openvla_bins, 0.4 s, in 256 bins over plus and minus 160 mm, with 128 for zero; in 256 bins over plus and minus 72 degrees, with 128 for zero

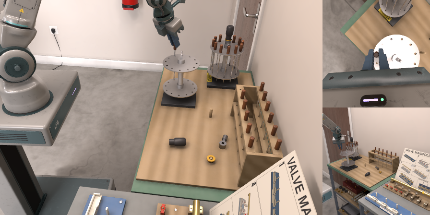R 55 -254 1071, 31 54 78, 68 45 -58, 11. Camera 691, 0 -79 -61

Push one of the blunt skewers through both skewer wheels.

128 144 140 128 128 128 1
